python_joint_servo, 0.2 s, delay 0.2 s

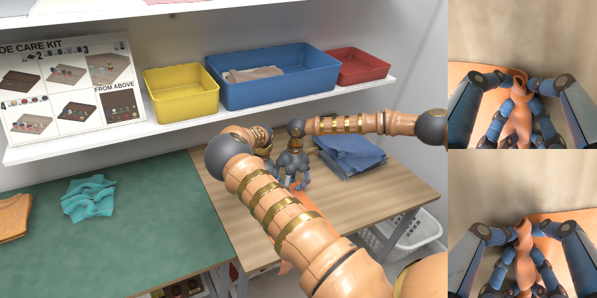R joints 15 82 -107 62 94 -75 -88, 786 -52 25, -10 0 -100, -70 71 7, 37, tips 0 -24 179, 32 0 179, 0 32 179, -32 1 182. L joints 16 91 -123 66 110 -64 -91, 782 93 26, -10 0 -100, 71 70 -7, 38, tips 0 25 179, 32 0 179, 1 -33 179, -27 1 180. Torso joints 341. Base. Camera 79 498 920, 73 -26 -64, -33 -94 1
right.servo_j([0.262, 1.429, -1.867, 1.088, 1.648, -1.305, -1.531])
right.gripper.move(0.037)
right.move_thumb(0.000, -0.024, 0.179)
right.move_index(0.032, 0.000, 0.179)
right.move_middle(0.000, 0.032, 0.179)
right.move_ring(-0.032, 0.001, 0.182)
left.servo_j([0.273, 1.592, -2.152, 1.157, 1.925, -1.115, -1.591])
left.gripper.move(0.038)
left.move_thumb(0.000, 0.025, 0.179)
left.move_index(0.032, 0.000, 0.179)
left.move_middle(0.001, -0.033, 0.179)
left.move_ring(-0.027, 0.001, 0.180)
torso.move(0.341)
base.move(0.000, 0.000, 0.000)

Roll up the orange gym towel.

right.servo_j([0.312, 1.465, -1.915, 1.235, 1.569, -1.200, -1.414])
right.gripper.move(0.036)
right.move_index(0.033, 0.000, 0.179)
right.move_ring(-0.029, 0.001, 0.182)
left.servo_j([0.303, 1.644, -2.193, 1.296, 1.829, -0.989, -1.459])
left.gripper.move(0.037)
left.move_index(0.033, 0.000, 0.179)
left.move_middle(0.000, -0.032, 0.179)
left.move_ring(-0.025, 0.000, 0.179)
torso.move(0.342)
